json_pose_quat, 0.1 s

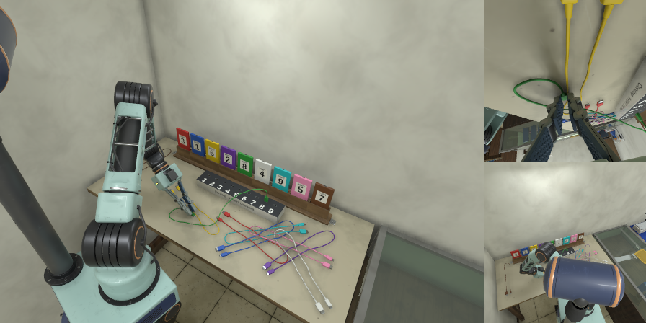R 352 195 25, 10 -70 -71, 99 12 2, 11. Base. Camera -60 -457 865, 57 53 -62, 70 -72 3
{"arm": {"position": [0.352, 0.195, 0.025], "rotation": [0.292, 0.615, 0.689, -0.248], "gripper": 0.011}, "base": [0.000, 0.000, 0.000]}

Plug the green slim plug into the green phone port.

{"arm": {"position": [0.352, 0.194, 0.038], "rotation": [0.287, 0.615, 0.690, -0.250], "gripper": 0.000}}
